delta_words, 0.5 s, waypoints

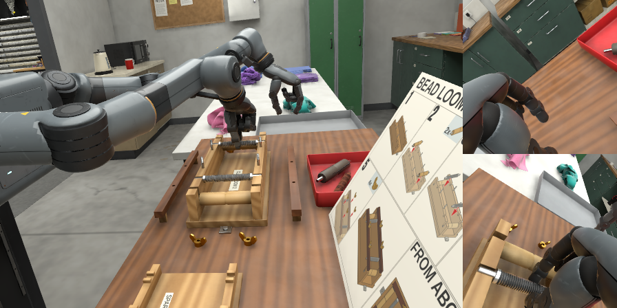R -8 293 904, 0 100 -1, 37 1 93, 3, tips 17 31 124, 24 57 125, 6 45 63, -14 43 56. L 139 250 1027, 0 100 0, -99 0 13, 18, tips 17 -22 123, 26 -70 125, 6 -43 75, -13 -40 66. Camera 370, -4 34 94, 99 10 0

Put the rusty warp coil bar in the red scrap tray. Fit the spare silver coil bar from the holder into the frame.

R down 1 away 1 ccw 1 open 5t499496500i500503500m500500501r500500500 L right 0 close 1t500500500i500500500m500500500r500500500
